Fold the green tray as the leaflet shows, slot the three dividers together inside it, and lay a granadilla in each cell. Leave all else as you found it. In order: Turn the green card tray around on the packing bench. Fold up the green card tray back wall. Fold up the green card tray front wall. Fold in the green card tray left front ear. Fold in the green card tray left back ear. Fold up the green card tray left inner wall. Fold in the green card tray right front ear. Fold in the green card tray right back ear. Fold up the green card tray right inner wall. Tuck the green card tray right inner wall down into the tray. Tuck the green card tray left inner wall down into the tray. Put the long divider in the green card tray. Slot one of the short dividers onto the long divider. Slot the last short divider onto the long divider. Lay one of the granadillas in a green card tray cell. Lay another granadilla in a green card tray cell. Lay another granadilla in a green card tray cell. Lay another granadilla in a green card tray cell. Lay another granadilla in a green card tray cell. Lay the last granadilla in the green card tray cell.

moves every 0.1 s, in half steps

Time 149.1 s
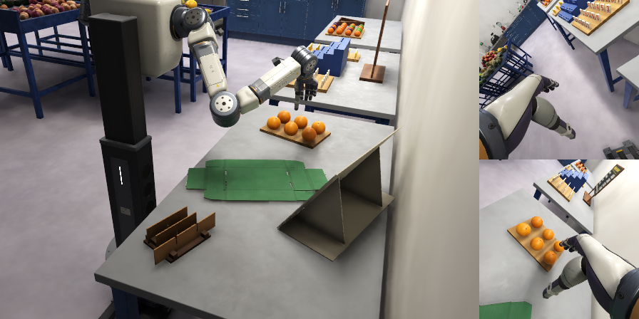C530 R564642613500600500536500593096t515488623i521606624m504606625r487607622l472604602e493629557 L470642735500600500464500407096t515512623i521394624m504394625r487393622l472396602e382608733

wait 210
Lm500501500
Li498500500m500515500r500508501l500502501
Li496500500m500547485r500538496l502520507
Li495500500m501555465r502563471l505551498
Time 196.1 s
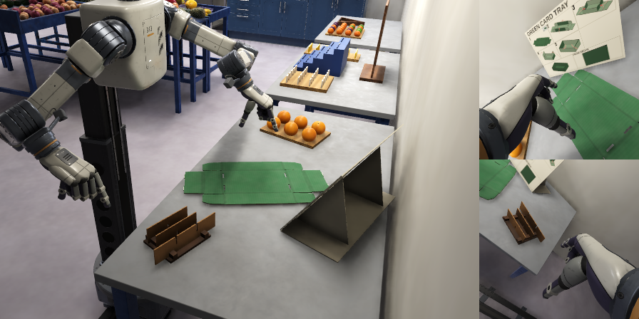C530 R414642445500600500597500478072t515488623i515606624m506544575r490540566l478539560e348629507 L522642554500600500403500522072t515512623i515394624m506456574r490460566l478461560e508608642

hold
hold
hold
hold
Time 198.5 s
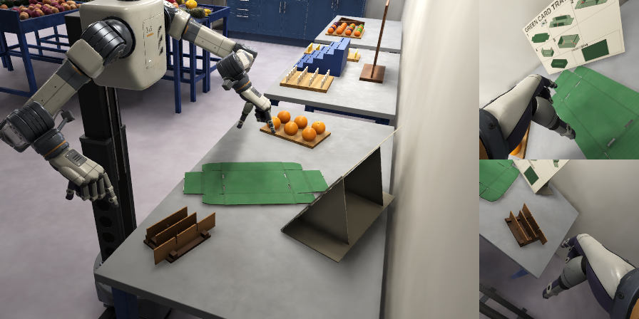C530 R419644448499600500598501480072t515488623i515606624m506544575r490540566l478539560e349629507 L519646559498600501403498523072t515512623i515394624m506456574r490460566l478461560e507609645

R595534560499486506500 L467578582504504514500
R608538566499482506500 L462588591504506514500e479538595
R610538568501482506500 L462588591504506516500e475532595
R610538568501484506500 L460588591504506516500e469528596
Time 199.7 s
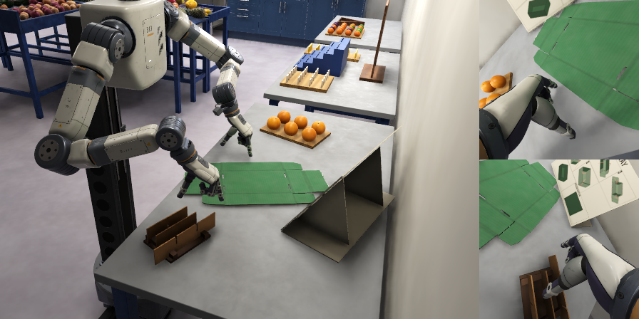C530 R482667487485599497598515514072t515488623i515606624m506544575r490540566l478539560e384637487 L505684592481598506407480530072t515512623i515394624m506456574r490460566l478461560e494623680

R609540570499484506500e618530507
R609540570501484506500e617530519 L500500500
R606540568501484506500e616528529
R593542560500484504500
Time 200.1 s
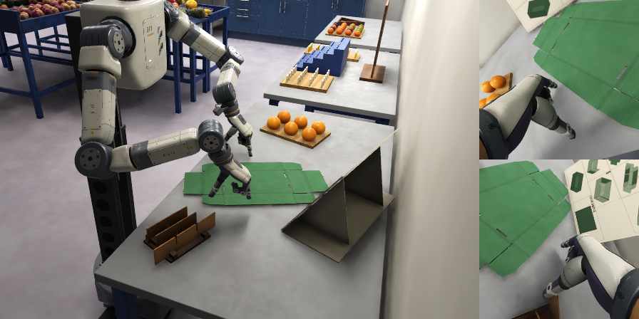C530 R503675501481598495595520524072t515488623i515606624m506544575r490540566l478539560e408642490 L505684592481598506407480530072t515512623i515394624m506456574r490460566l478461560e494623680

R578544549500488502500
R548546531500492502500
R522542514
R504528502
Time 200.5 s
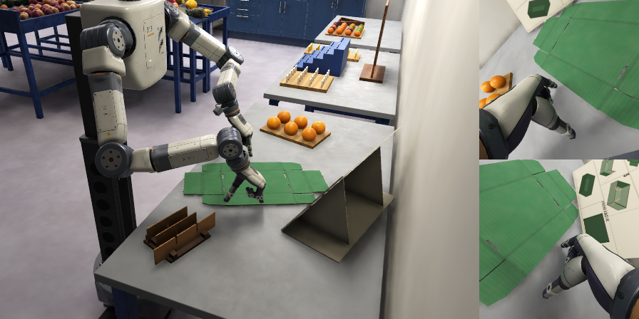C530 R512683506479598494593522529072t515488623i515606624m506544575r490540566l478539560e419645495 L505684592481598506407480530072t515512623i515394624m506456574r490460566l478461560e494623680

R500512500
hold
hold
hold
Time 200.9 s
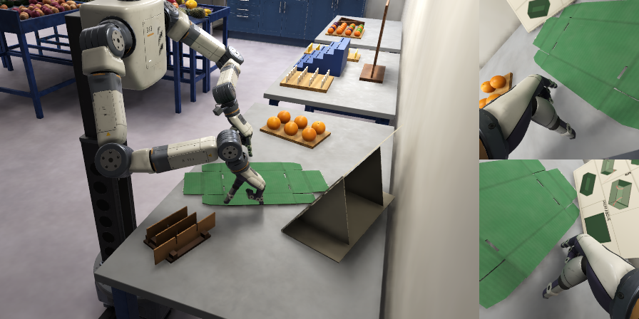C530 R511684506480598494593521529072t515488623i515606624m506544575r490540566l478539560e419645495 L505684592481598506407480530072t515512623i515394624m506456574r490460566l478461560e494623680

hold
hold
hold
hold
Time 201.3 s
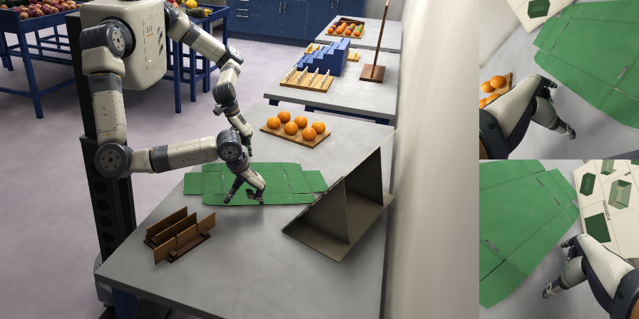C530 R511684506480598494593521529072t515488623i515606624m506544575r490540566l478539560e419645495 L505684592481598506407480530072t515512623i515394624m506456574r490460566l478461560e494623680

hold
hold
hold
R498514504 L500512496
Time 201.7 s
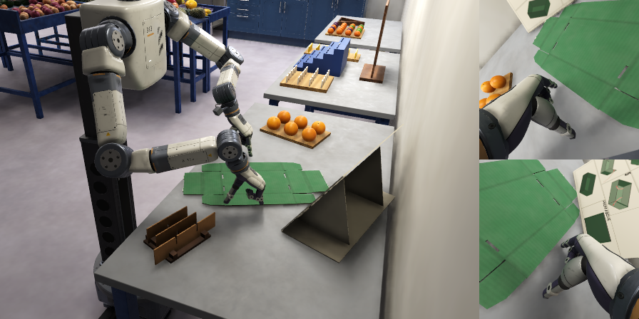C530 R511684506480598494593521529072t515488623i515606624m506544575r490540566l478539560e419645495 L505684592481598506407480530072t515512623i515394624m506456574r490460566l478461560e494623680

R497526506 L499526494
R497530508 L497530492
R499520508 L499520490
R499512512 L501510488
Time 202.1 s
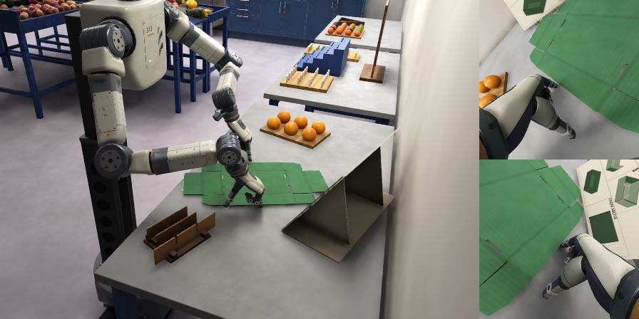C530 R511689508480598494593521529072t515488623i515606624m506544575r490540566l478539560e418646497 L504689590480598506407479530072t515512623i515394624m506456574r490460566l478461560e493626678

R498504516 L500504484
R494500515 L497502490
R489500513 L492500497500504500500
R483502512 L484500504500508502500e503494508
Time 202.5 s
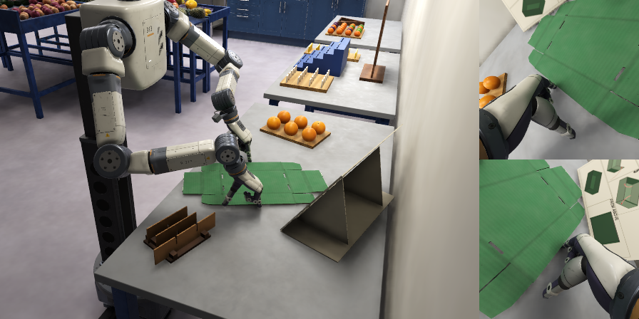C530 R510689510480598494594521528072t515488623i512605623m506544575r490540566l478539560e417647498 L504689589481598507407480531071t515512623i512395624m506456574r490460566l478461560e493626677

R477502513i504501500 L479500508500510502500i504499500e501492512
R475500513 L475500511498510500500i505498500e498494514
R475500513i505501500 L475500511498510500500
R479500512i506501501 L479500508498510502500i505498500
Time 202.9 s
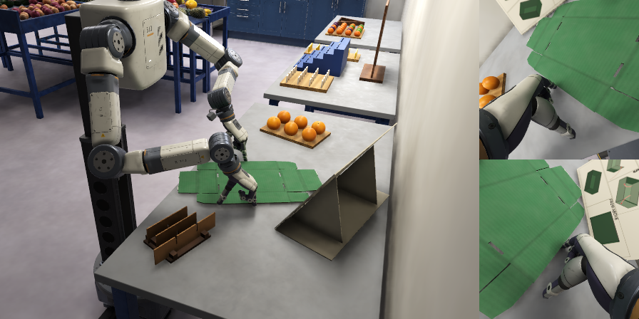C530 R505689511480598494594521528072t515488623i513605623m506544575r490540566l478539560e413647497 L500689591481598508409480536071t515512623i513395624m506456574r490460566l478461560e493625679

R483502510 L484500504500508502500i505498500
Ri506500501 Li506497500
R495502507i506501500
Ri506501500
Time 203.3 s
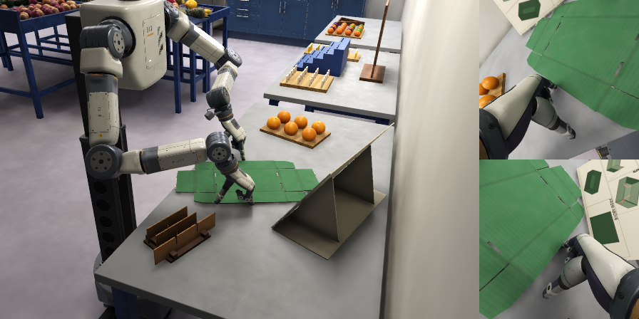C530 R504689512480598493594521527071t515488623i514604624m506544575r490540566l478539560e411647497 L499689592481598509409479537071t515512623i514396624m506456574r490460566l478461560e492625680

Ri507502500 Li506496499
Li507495499
Ri506504499
Ri506504499 Li507494498
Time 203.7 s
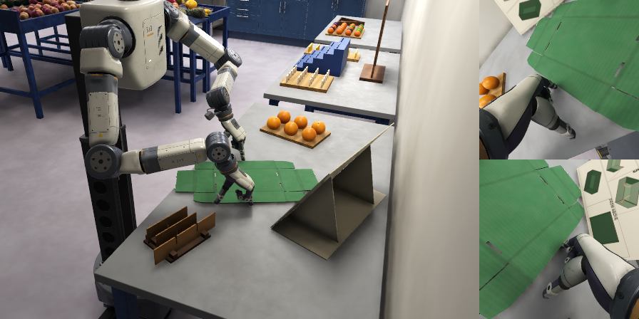C530 R504689512480598493594521527071t515488623i515604624m506544575r490540566l478539560e411647497 L498689592481598509409480537071t515512623i514396624m506456574r490460566l478461560e492625680

hold
Li507494498
Ri507505499 L497500494i507493498
Li507492498
Ri507505499
